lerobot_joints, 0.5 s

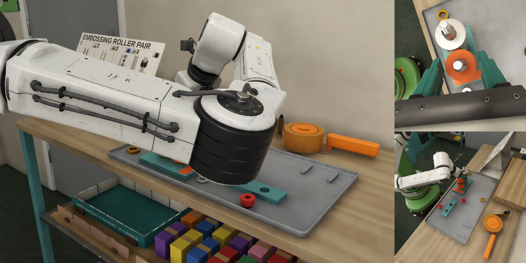R joints 58 74 -84 105 -80 77 -46, 760 80 146, -1 55 -84, 100 0 0, 59. Torso joints 406. Camera 248 -585 432, 60 71 -37, 76 -64 0
{"j1.pos": 58.1, "j2.pos": 74.2, "j3.pos": -83.5, "j4.pos": 105.3, "j5.pos": -80.1, "j6.pos": 76.8, "j7.pos": -45.8, "grip.pos": 63, "t1.pos": 405.6}

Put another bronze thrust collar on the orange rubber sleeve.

{"j1.pos": 42.8, "j2.pos": 87.4, "j3.pos": -81.8, "j4.pos": 108.2, "j5.pos": -80.8, "j6.pos": 79.4, "j7.pos": -25.1, "grip.pos": 57, "t1.pos": 405.4}
